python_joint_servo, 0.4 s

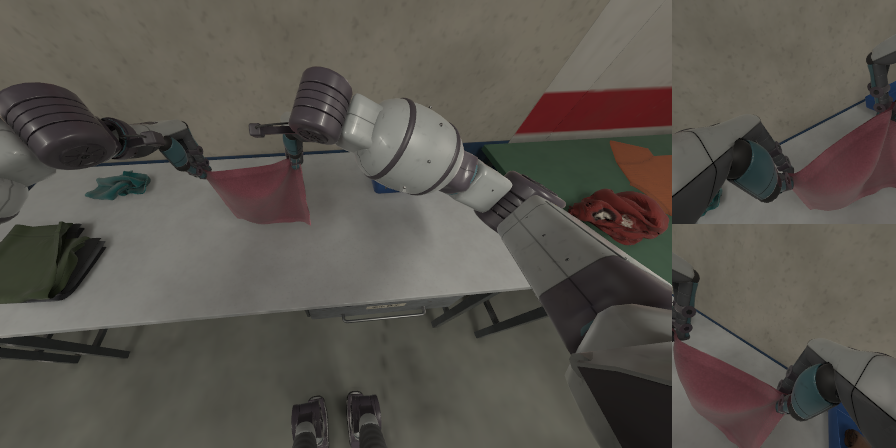R joints 76 28 -59 124 32 -94 67, 634 53 1111, 12 15 -98, 98 13 14, 0, tips 21 50 154, 31 64 155, 7 63 154. L joints 84 76 -68 131 51 -62 63, 618 281 1116, 14 -14 -98, -99 1 -15, 0, tips 22 -47 153, 31 -64 155, 6 -51 149. Torso joints 522. Base. Head -6 54. Camera 156 -7 1486, 58 -6 -81, -10 -100 0
right.servo_j([1.320, 0.497, -1.032, 2.162, 0.565, -1.636, 1.171])
right.gripper.move(0.000)
right.move_thumb(0.021, 0.050, 0.154)
right.move_index(0.031, 0.064, 0.155)
right.move_middle(0.007, 0.063, 0.154)
left.servo_j([1.471, 1.325, -1.187, 2.282, 0.896, -1.082, 1.100])
left.gripper.move(0.000)
left.move_thumb(0.022, -0.047, 0.153)
left.move_index(0.031, -0.064, 0.155)
left.move_middle(0.006, -0.051, 0.149)
torso.move(0.522)
base.move(0.000, 0.000, 0.000)
head.move(-0.100, 0.951)

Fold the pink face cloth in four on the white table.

right.servo_j([1.321, 0.490, -1.075, 2.176, 0.522, -1.688, 1.215])
right.move_thumb(0.027, 0.090, 0.134)
right.move_index(0.028, 0.037, 0.143)
right.move_middle(0.007, 0.052, 0.148)
left.servo_j([1.453, 1.322, -1.202, 2.309, 0.831, -1.127, 1.145])
left.move_thumb(0.026, -0.085, 0.136)
left.move_index(0.028, -0.035, 0.142)
left.move_middle(0.007, -0.050, 0.148)
head.move(-0.097, 0.949)
